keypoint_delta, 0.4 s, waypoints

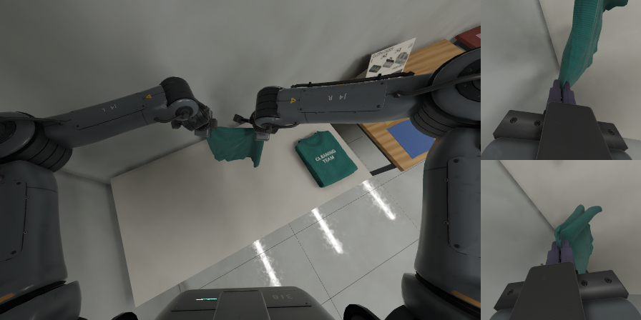R 81 572 352, 3 91 41, -7 41 -91, 7. L -127 573 368, 3 92 40, -7 40 -91, 7. Base. Camera 1047, 0 93 36, 100 0 0

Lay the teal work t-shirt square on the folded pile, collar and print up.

R517499526488499501493496510 L515498505493497509488500500 B500500500
